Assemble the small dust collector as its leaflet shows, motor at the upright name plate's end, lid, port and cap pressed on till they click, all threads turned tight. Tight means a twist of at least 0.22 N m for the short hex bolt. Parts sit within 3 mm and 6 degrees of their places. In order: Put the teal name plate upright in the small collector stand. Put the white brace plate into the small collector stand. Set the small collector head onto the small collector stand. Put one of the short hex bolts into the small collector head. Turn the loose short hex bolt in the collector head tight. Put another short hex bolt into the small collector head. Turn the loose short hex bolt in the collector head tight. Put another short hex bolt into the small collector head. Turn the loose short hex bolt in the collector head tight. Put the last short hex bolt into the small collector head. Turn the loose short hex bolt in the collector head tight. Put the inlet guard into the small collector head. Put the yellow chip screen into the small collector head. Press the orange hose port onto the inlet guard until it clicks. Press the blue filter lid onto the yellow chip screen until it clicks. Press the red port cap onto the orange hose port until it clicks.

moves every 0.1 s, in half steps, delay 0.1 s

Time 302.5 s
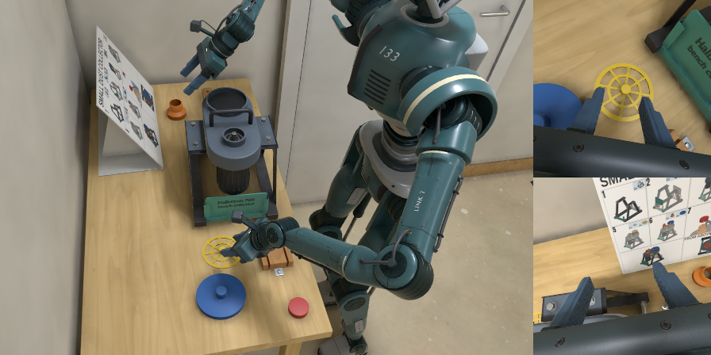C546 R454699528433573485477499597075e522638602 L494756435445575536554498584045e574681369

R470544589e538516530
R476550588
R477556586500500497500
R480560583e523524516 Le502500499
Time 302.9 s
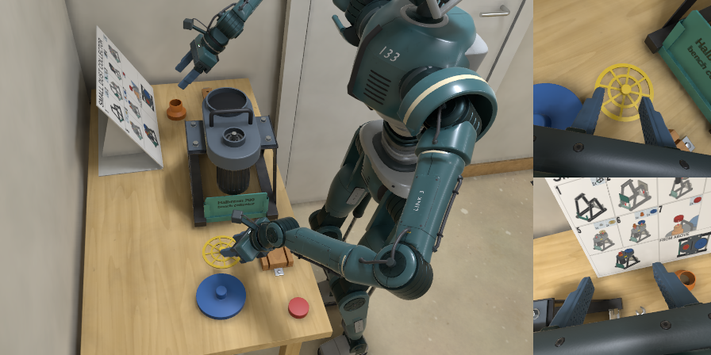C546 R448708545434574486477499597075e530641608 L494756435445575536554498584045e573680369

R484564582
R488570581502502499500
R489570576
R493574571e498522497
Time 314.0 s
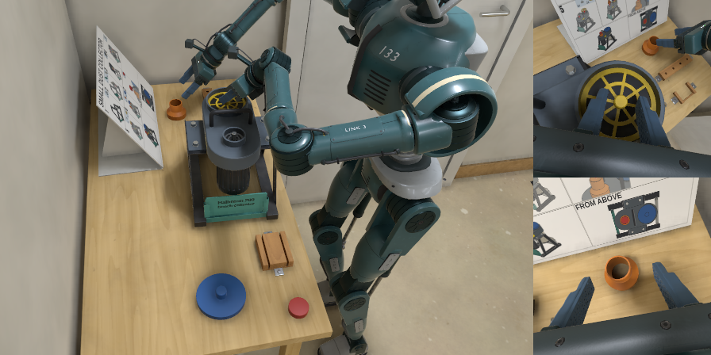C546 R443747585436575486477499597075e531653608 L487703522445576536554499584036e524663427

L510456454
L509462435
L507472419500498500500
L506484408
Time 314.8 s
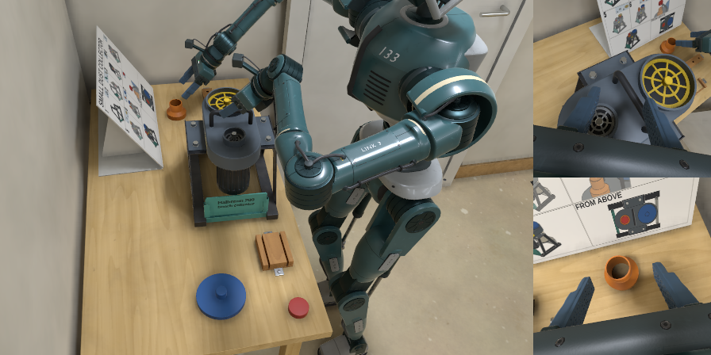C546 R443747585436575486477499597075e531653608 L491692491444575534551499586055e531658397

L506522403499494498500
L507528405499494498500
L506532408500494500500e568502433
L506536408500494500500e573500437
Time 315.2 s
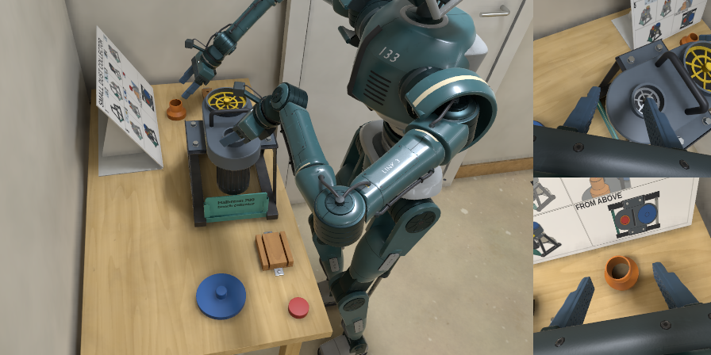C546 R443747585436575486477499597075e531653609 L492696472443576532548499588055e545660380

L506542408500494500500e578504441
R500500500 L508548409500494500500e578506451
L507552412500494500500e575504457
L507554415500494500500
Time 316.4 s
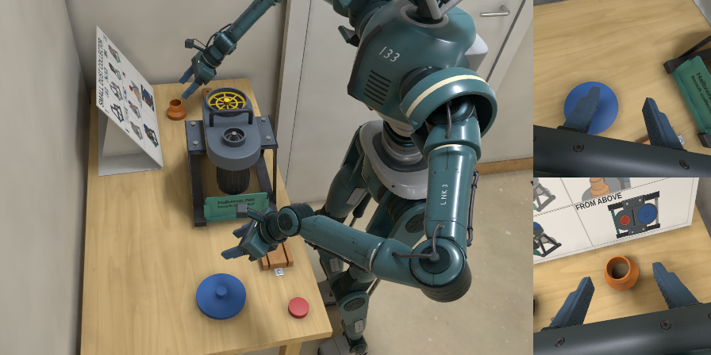C546 R443747585436575486477499597075e531653608 L495734417439576524536499593055e583664359

L505572451500494500500e506522505
L504560461500494500500e502520506
L503542473
L501526484
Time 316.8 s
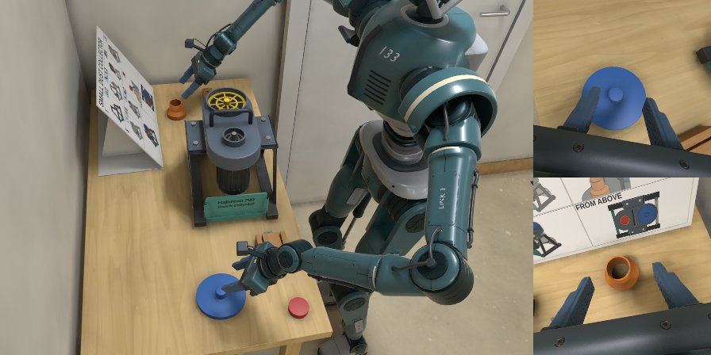C546 R443747585436575486477499597075e531653608 L496749407438576522532498595055e584668360

L500514493
hold
hold
hold
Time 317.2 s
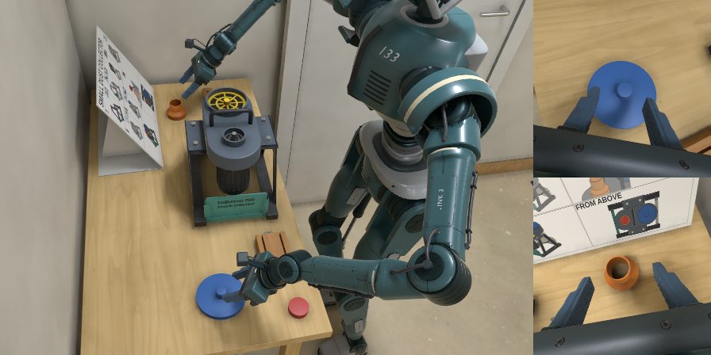C546 R443747585436575486477499597075e531653608 L496754404438576522531498595055e584669361

R496504498
R494512495
R488522489
R482530488
R479534488
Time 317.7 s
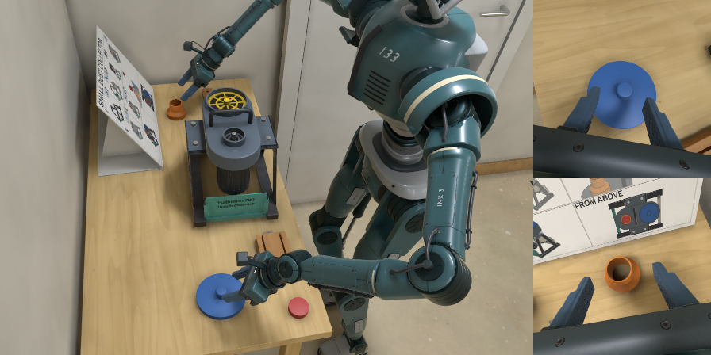C546 R442750584436575486477499597075e529655607 L496754404438576522531498595055e584669361

R482536488
R484534491
R487530495
R491524497
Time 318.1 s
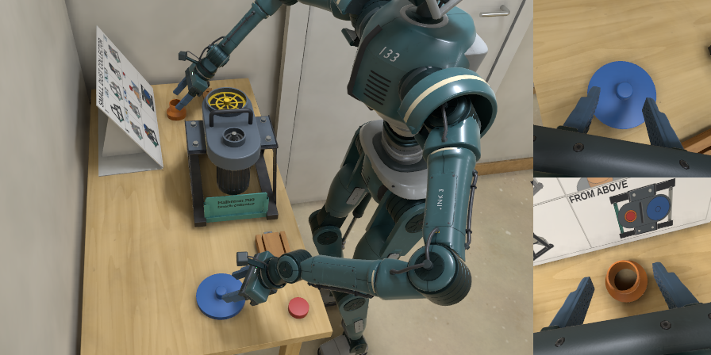C546 R438756581436575486477499597075e524662602 L496754404438576522531498595055e584669361

R493520497
R496514501
R497508500
hold
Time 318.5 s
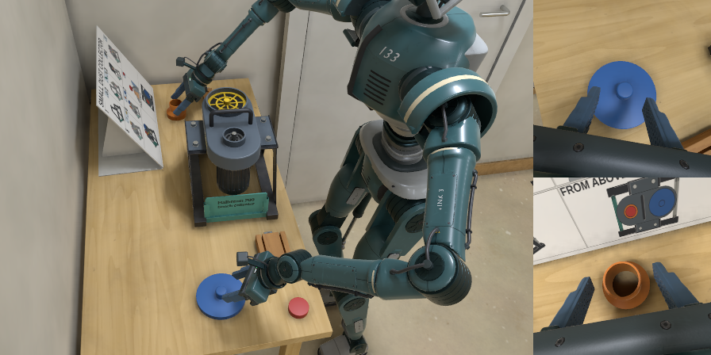C546 R436762581436575486477499597075e522665599 L496754404438576522531498595055e584669361

hold
R498500501
R498500501500500500460
R500500500500500500460
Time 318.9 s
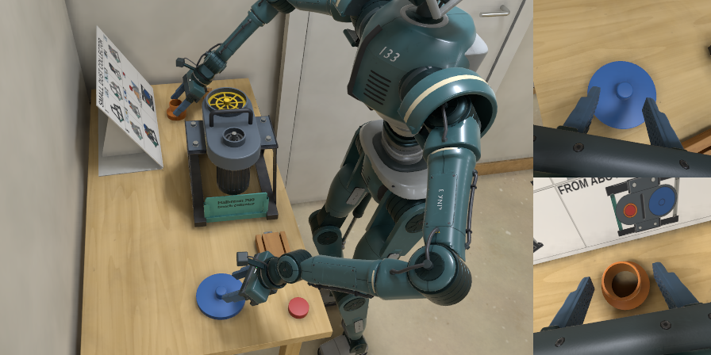C546 R436762581436575486478499597075e522666598 L496754404438576522531498595055e584669361

R500500500500500500460
R500500500500500500460
R499500498500500500460
R502500499500500500460
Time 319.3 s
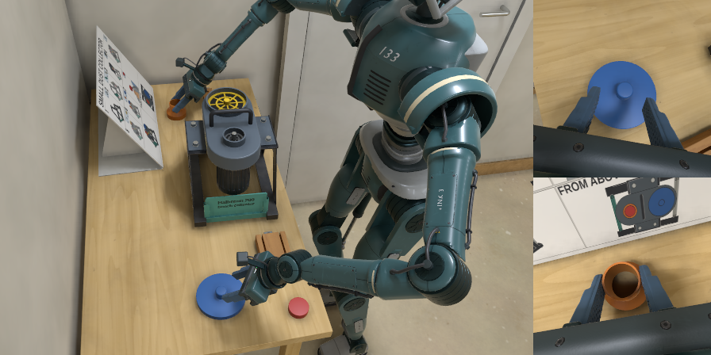C546 R436762581436575486478499597043e522666598 L496754404438576522531498595055e584669361

R500500500500500500490
R500500500500500500490
R500500500500500500490
hold
hold
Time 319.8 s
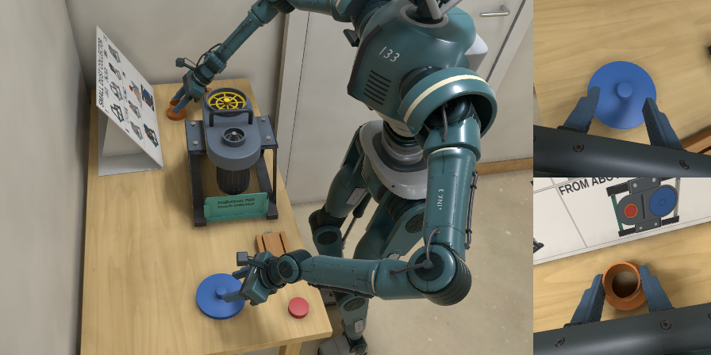C546 R436762581436575486478499597043e522666598 L496754404438576522531498595055e584669361

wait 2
R500494500
R500486500
R499472498
R499458496
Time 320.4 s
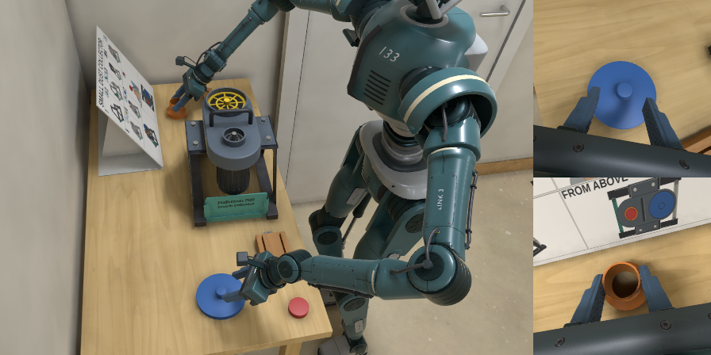C546 R436760581436575486478499597043e522664599 L496754404438576522531498595055e584669361

R500440486
R501426477
R505418465
R510414454e520456522
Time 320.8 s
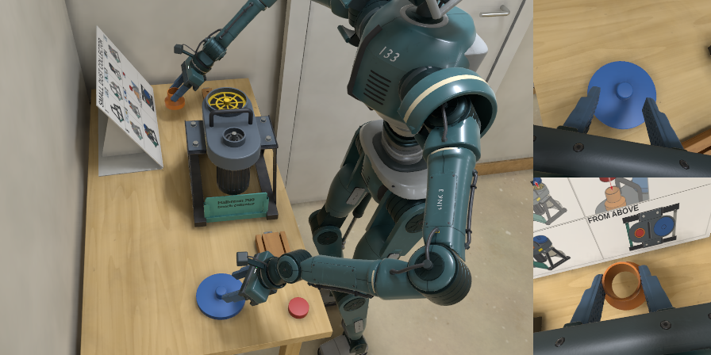C546 R436746577436575486478499597043e523655602 L496754404438576522531498595055e584669361

R513414445e530472525
R515414438e527484521
R520418435e518482515
R522422434
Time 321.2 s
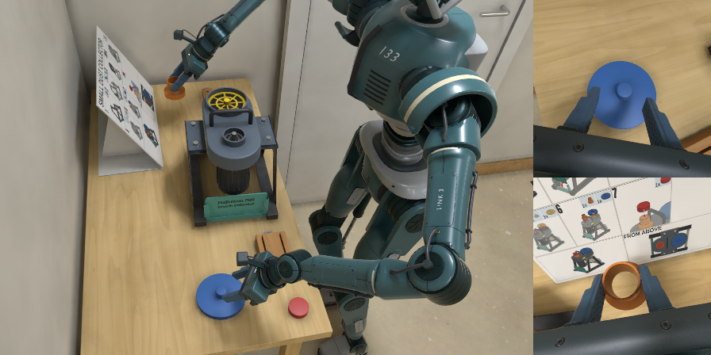C546 R439727565436575486478499597043e529648607 L496754404438576522531498595055e584669361

R526424428
R527428427500498500500
R529432426500496500500
R529432423500494500500
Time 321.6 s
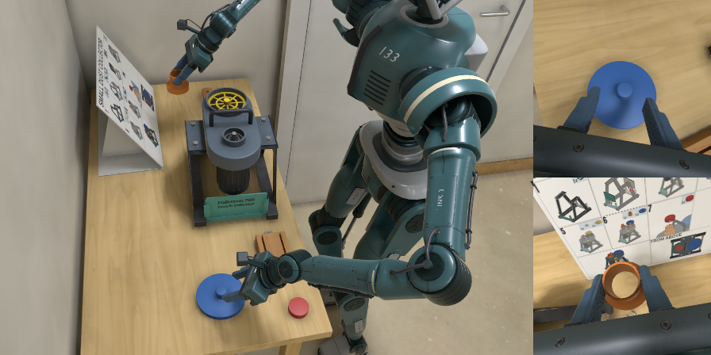C546 R445710549436575486477499597043e530644608 L496754404438576522531498595055e584669361

R533436421500488500500
R534438420500480500500
R536442422500474500500
R539444419499468498500
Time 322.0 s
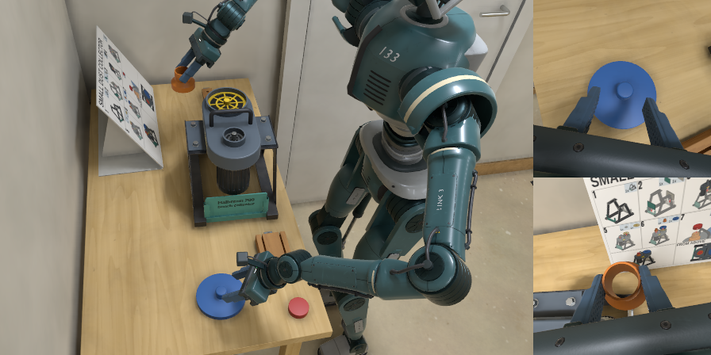C546 R452696532438575479466499594043e527640606 L496754404438576522531498595055e584669361

R542446417499466498500e483472483
R544448416500464500500
R547452416500464500500
R549456417500464500500
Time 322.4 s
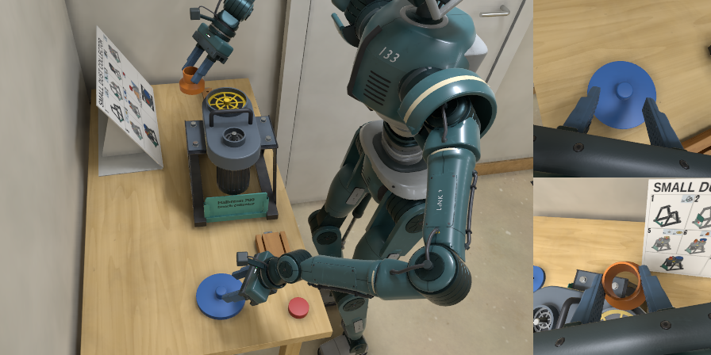C546 R461685514446576463443499582043e523635603 L496754404438576522531498595055e584670360

R552462417498464501500
R555470418498464501500
R560482422499464498500
R565498428499466498500e474484467
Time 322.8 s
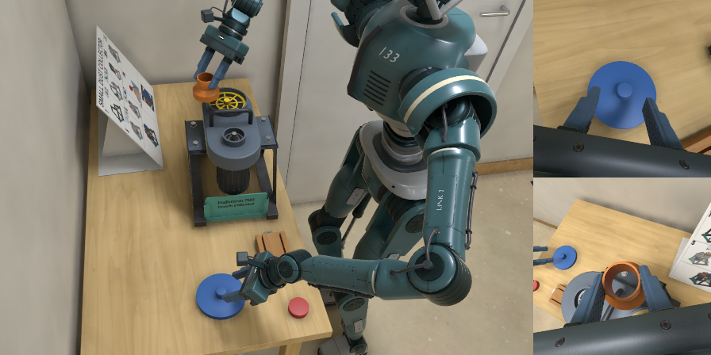C546 R473677495457575450423499564043e518631597 L496754404438576522531498595055e584669360

R566522444500466500500e480490475
R563540461500464500500e487502485
R552554481499468498500e493516497
R541556496499474498500
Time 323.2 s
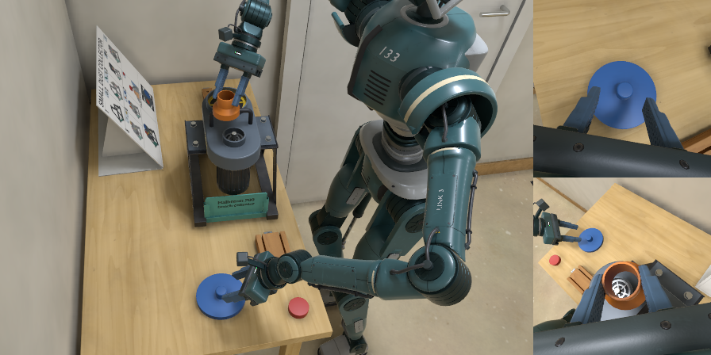C546 R487683484472576441409499541043e513629591 L496754404438576522531498595055e584669361

R525544504498482501500
R515530507500488500500 L500500500
R508516504
R501504502500498500500
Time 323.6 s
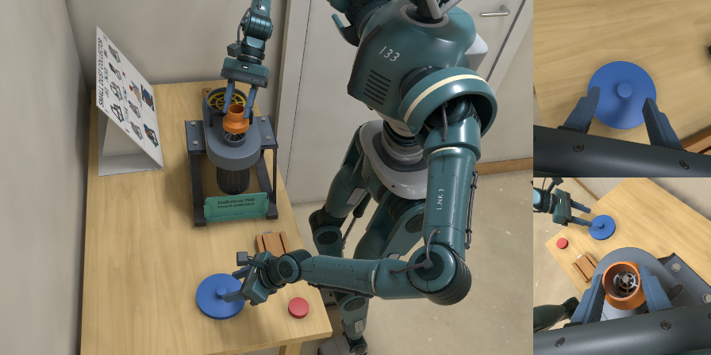C546 R492692485480575438405499530043e513633592 L496754404438576522531498595055e584669361

hold
hold
R499500498
R498502494
R498506490
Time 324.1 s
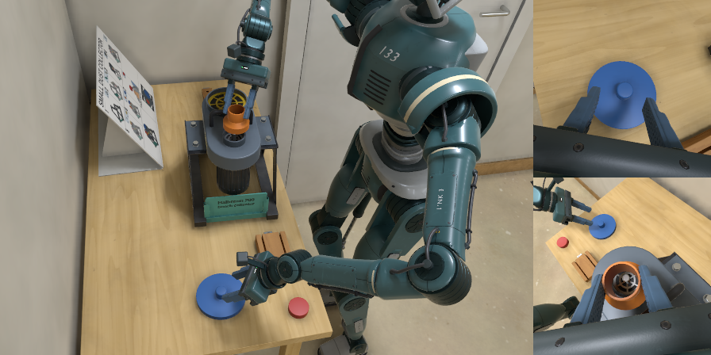C546 R492692485480575437404499529043e513634592 L496754404438576522531498595055e584669361

R496510488
R495512489502500499500
R496512491
R498512494
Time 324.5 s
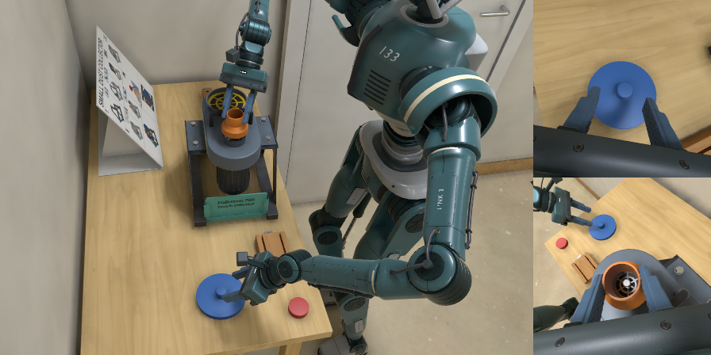C546 R491694483480576438404499529043e511634590 L496754404438576522531498595055e584669361

R499512498
R500510500
R500508500
R500506500
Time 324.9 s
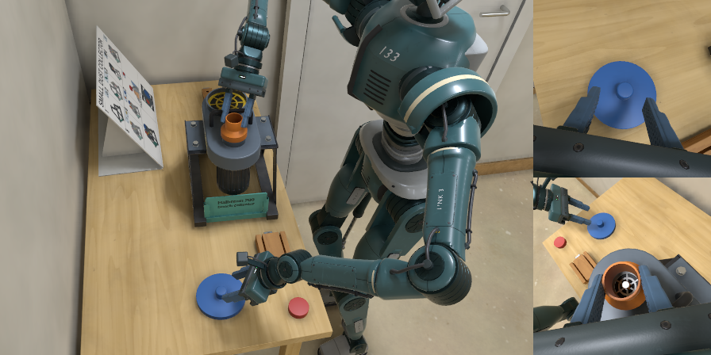C546 R491697482481576438404499529043e510635588 L496754404438576522531498595055e584669361

hold
R500502500
hold
hold
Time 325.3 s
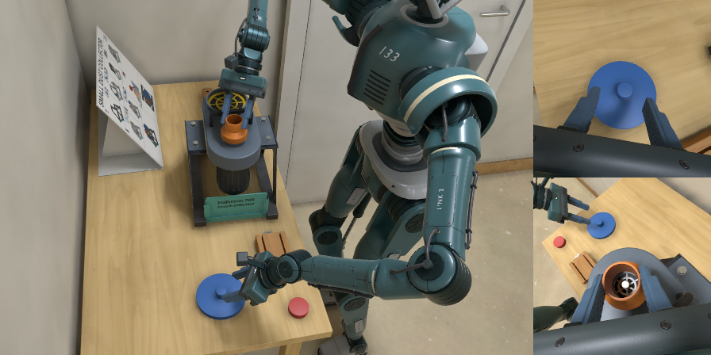C546 R491697482481576438404499529043e510636588 L496754404438576522531498595055e584669361

hold
R500502500
R500506500
R500512500
R500516500
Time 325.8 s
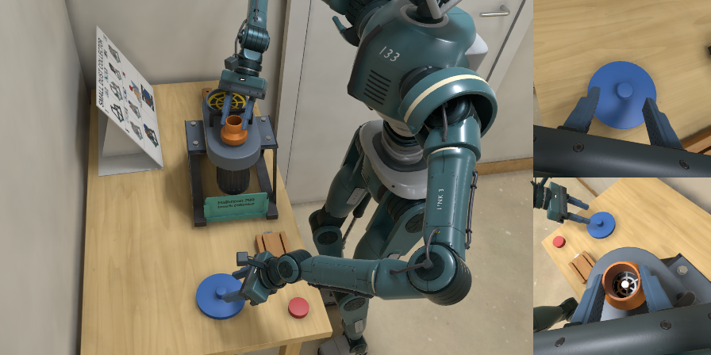C546 R491698482480576438404499529043e510636588 L496754404438576522531498595055e584669361

R500518500
R501520502
R500522500
R498524501
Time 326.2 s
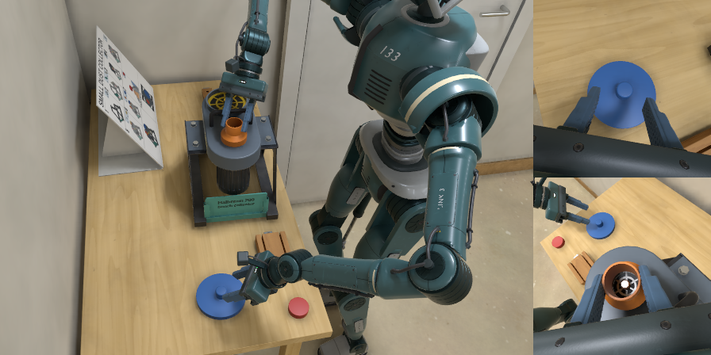C546 R491700482480575437404499529043e510638588 L496754404438576522531498595055e584669361

R498520501
R498518501
R498512501
R498508501
R498504501
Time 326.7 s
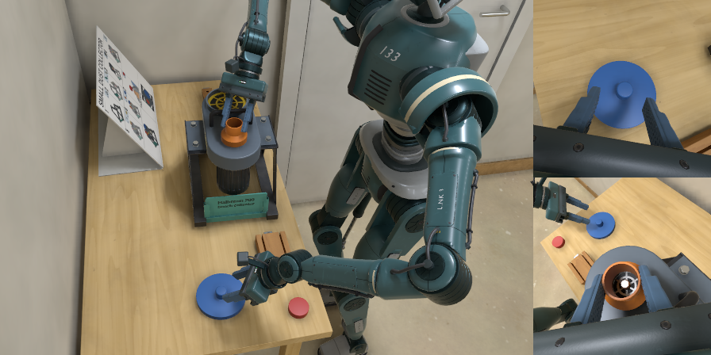C546 R491700482480575437404499529043e510638588 L496754404438576522531498595055e584669361

R498502501
hold
hold
R498498501
hold
R498496501
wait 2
R500498500502500499521
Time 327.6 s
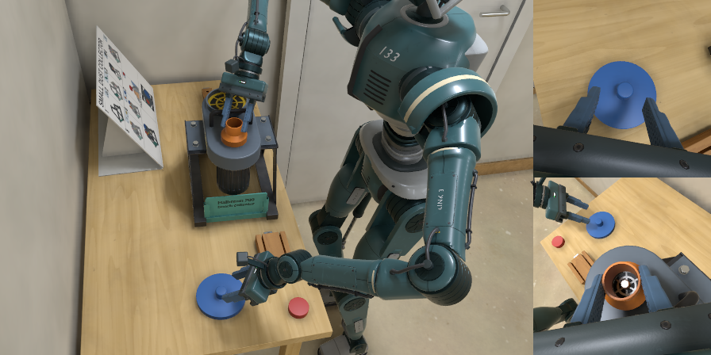C546 R491700482480575437404499529043e510638588 L496754404438576522531498595055e584669361

R500500500500500500500
hold
hold
hold
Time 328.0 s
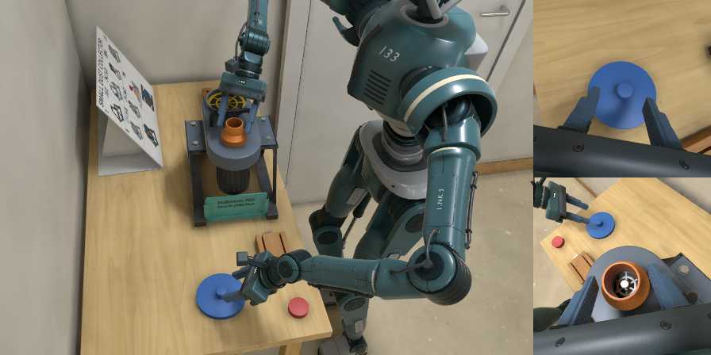C546 R491700482480575437404499529064e510638588 L496754404438576522531498595055e584669361

R501494502
R501486504
R501476509500502500500
R500468514 L500500500500498500500
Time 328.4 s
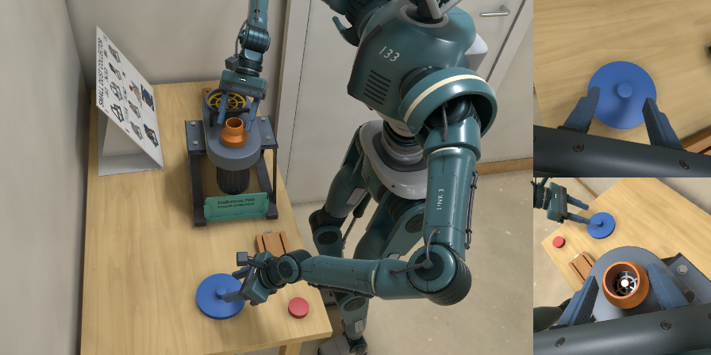C546 R491699482480575437404499529064e510637589 L496754404438576522531498595055e584669361

R492462527500506500500
R478456542500514500500
R464456560498522501500 L498500501498500501500
R454460571498526501500e550492548
